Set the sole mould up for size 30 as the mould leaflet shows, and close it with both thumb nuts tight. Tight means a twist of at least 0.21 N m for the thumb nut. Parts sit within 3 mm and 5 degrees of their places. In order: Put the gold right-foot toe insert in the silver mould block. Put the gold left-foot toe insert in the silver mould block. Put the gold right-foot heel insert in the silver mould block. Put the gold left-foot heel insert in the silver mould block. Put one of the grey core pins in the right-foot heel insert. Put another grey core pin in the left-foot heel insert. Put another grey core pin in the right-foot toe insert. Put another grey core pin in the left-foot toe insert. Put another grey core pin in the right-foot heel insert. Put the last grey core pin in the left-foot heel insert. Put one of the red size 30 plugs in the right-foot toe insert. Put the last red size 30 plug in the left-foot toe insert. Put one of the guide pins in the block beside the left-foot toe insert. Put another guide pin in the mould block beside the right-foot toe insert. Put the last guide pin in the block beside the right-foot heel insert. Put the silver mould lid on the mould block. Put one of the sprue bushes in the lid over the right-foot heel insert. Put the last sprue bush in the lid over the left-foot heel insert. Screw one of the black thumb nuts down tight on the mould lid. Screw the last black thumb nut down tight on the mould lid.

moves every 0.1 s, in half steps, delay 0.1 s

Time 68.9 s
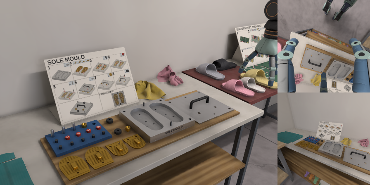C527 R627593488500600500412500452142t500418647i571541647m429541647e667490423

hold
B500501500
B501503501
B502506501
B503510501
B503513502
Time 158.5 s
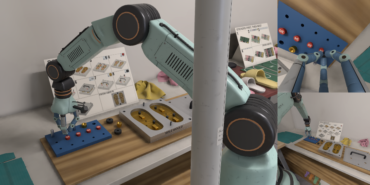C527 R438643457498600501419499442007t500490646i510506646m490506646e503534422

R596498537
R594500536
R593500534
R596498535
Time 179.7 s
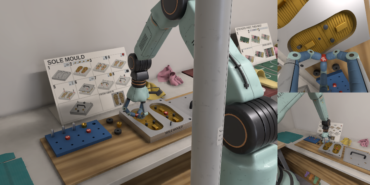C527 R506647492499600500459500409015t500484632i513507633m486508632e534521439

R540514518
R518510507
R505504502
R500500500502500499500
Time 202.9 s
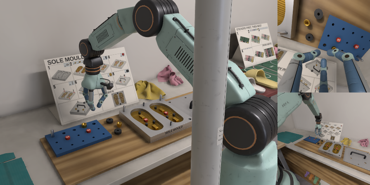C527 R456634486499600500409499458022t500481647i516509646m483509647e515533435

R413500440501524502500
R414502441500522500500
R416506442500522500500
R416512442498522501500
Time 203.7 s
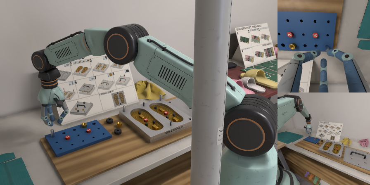C527 R421639463499600500401499489022t500481647i516509646m483509647e496549424

R493520494
hold
hold
hold
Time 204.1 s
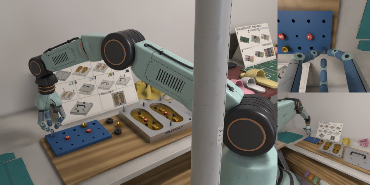C527 R420643461499600500401499490022t500481647i516509646m483509647e494553423

R499510503
R499522503500502500500
R498524501
R500520500t500505500i496498500m504498500
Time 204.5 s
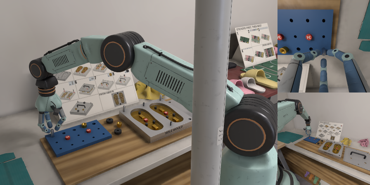C527 R420646462499600500400499491022t500481647i516509646m483509647e493554423

R500514500
Rt500505500i496498500m504498500
R500502500t500505500i496498500m505498500
Rt500505500i496498500m505498500
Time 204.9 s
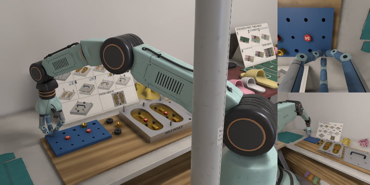C527 R420648462499600500400499491014t500486647i513508646m487508647e493556424

Rt500505500i496497500m505497500
Rt500503498i497498498m504498498
R500500500t500507496i490494494m510494494
R500496500t500512492i485491489m515491489
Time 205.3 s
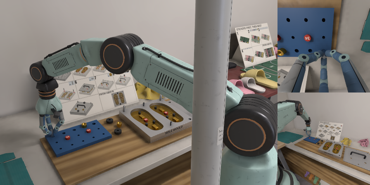C527 R420648462499600500400499491008t500489647i511507647m489507647e493556424

R500488500t500513493i484491489m516490489
R500480500t500512493i484491490m515491490
R503472501
R512464503
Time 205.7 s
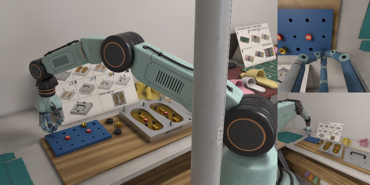C527 R420645462499600500400499491006t500490646i510506646m490506646e493555424

R530456509
R563460514
R589470520
R602480526
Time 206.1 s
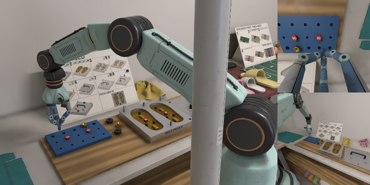C527 R430637464498600501400499491006t500490646i510506646m490506646e498543424

R605490527
R607496526
R604500525
R607500526
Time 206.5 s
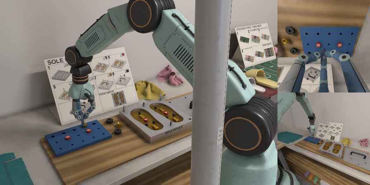C527 R452635470498600500400498491006t500490646i510506646m490506646e511528426

R604498525501500497500
R602498526
R605500527
R604500525
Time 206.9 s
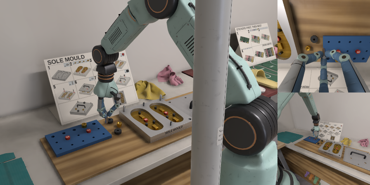C527 R475635475499600501400499491006t500490646i510506646m490506646e523519428

R606500524
R605498527
R605498527
R607500526
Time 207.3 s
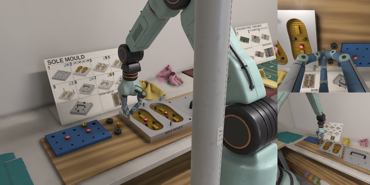C527 R498635481499600501400499491006t500490646i510506646m490506646e533513429

R604500525
R606500524
R604500525
R605500527
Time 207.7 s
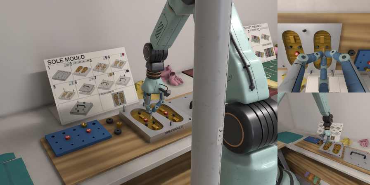C527 R521635487499600501400499491006t500490646i510506646m490506646e544510431

R607500526
R607500526
R602502524
R600506524
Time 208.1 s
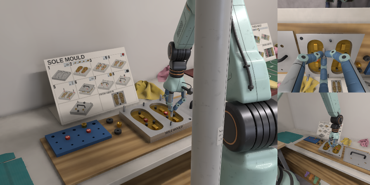C527 R544635492499600501400499490006t500490646i510506646m490506646e553509434

R593508523
R571512517
R546514511
R521510504
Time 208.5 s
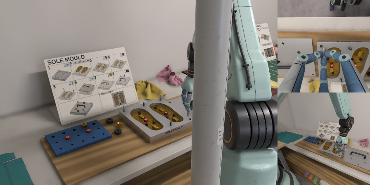C527 R562638497499600501400499490006t500490646i510506646m490506646e561511438

hold
R500500500
hold
R498502501
R496508502
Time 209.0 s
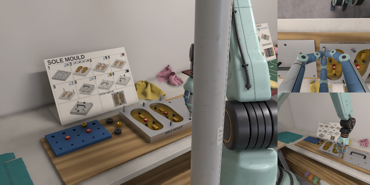C527 R563638497499600501400500491006t500490646i510506646m490506646e563511439

R496514502
R498514501
R500510500
R500510500
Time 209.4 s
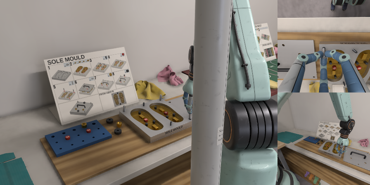C527 R563641497500600501400500491006t500490646i510506646m490506646e562513440

R500512500
R500512500
R500512500
R500512500
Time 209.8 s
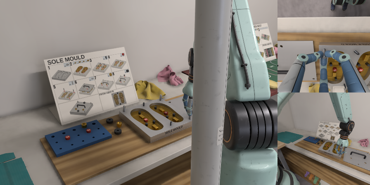C527 R563643497500600501400500491006t500490646i510506646m490506646e562514442

R500510500
R500506500
hold
hold
